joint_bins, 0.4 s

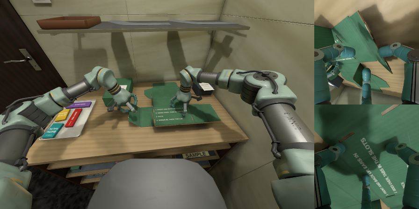R joints 95 23 -110 71 -105 89 75, 598 -154 17, 0 1 -100, -57 82 1, 87, tips 0 -54 146, 44 23 145, -45 24 146. L joints 77 40 -71 94 -115 95 117, 538 140 68, 4 -42 -91, -8 90 -42, 48, tips 0 33 134, 28 -15 133, -27 -16 133. Torso joints 253. Base. Head 0 43. Camera 106 2 514, 73 0 -68, 0 -100 0

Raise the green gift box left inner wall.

128 128 128 129 128 128 128 172 128 128 128 128 128 128 127 128 128 119 136 119 125 121 124 116 85 128 127 126 128 128 128 128 128 128 128 128 128 128 128 128
